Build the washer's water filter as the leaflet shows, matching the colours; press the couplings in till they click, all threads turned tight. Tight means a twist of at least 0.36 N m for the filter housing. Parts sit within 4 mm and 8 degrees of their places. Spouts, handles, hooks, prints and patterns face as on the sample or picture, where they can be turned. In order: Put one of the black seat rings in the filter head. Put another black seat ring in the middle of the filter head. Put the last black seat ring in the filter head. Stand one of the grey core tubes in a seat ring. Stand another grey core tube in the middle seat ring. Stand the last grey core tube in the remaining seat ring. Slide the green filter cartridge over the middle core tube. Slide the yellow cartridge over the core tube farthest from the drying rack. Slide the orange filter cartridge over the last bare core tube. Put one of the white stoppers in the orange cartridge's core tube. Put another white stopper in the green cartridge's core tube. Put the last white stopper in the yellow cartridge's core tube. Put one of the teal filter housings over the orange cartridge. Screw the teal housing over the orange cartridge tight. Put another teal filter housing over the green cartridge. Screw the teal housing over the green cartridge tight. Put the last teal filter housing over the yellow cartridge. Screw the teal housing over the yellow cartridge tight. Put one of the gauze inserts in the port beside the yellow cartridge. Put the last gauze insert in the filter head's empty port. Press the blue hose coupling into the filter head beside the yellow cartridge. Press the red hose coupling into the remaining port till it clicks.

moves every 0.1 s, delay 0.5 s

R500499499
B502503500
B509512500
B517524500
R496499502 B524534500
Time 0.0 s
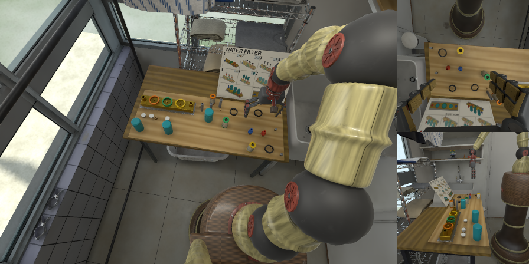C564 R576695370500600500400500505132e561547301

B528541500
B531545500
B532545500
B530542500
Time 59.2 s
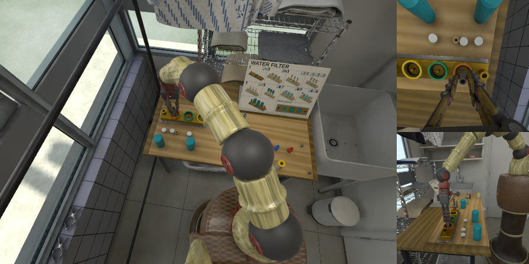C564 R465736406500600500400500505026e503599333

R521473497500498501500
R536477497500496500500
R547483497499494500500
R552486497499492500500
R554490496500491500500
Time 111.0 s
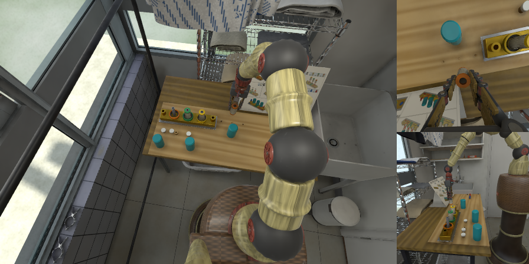C564 R553731407500600500405500531035e551584336

R448483500
R448484500
R448484500
R448484501
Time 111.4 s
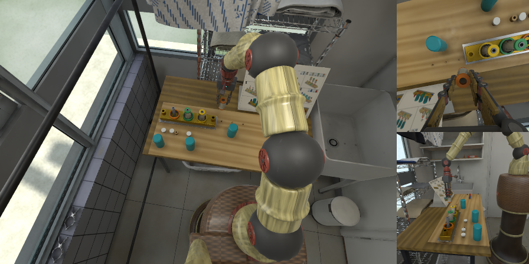C564 R533719408501600500405501531035e541577332

R448486500
R447488501
R447490501
R451497500
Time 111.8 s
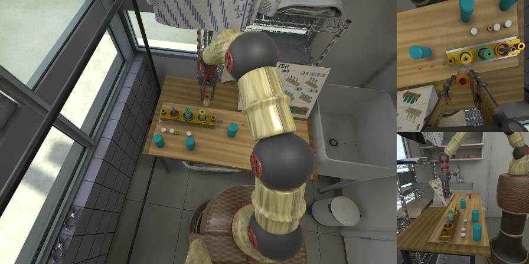C564 R510712409501600500405501531035e529575330

R457503500
R470511499
R483516499
R493515499
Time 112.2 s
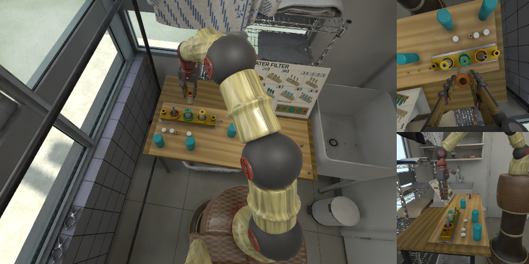C564 R487706410500600500405501531035e518577328

R499510499
hold
R502499498
hold
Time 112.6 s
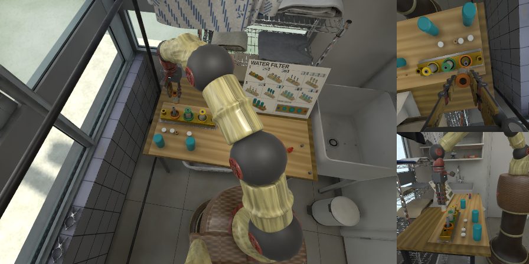C564 R469708410501600499405501531035e509583329

hold
hold
hold
hold
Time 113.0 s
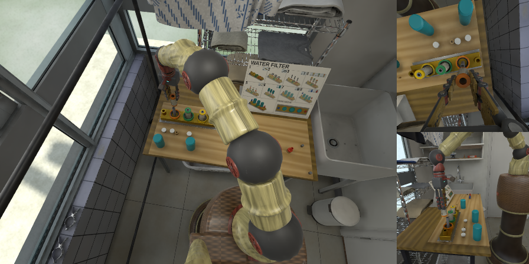C564 R466713410500600499405500531035e507587330

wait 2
R501499497
R500501495
R498502491
R497502488
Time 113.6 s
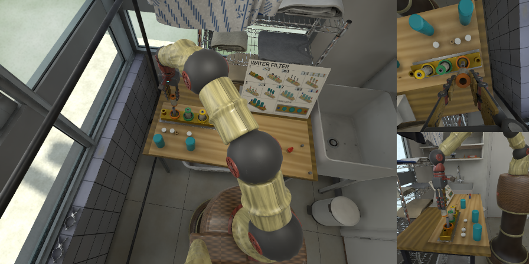C564 R466713410500600500405500531035e507587330

R498501490
R500501493
R501501496
R501501498
hold
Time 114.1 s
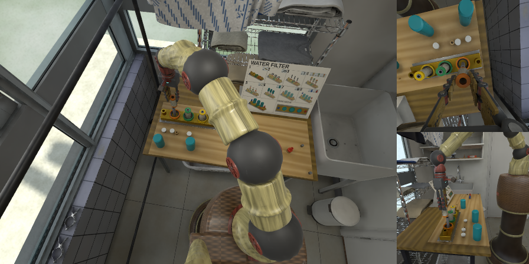C564 R466714408500600500405500531035e506587330

R501499498
R501499498
hold
R501499499
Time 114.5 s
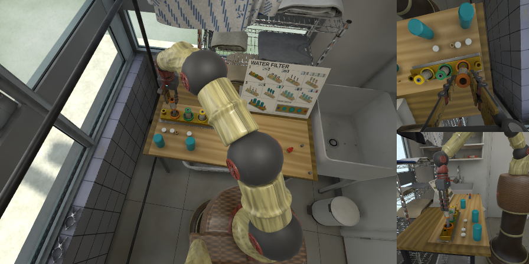C564 R465716406500600500405500531035e506586329

R501499499
R501499499
R501499499
hold
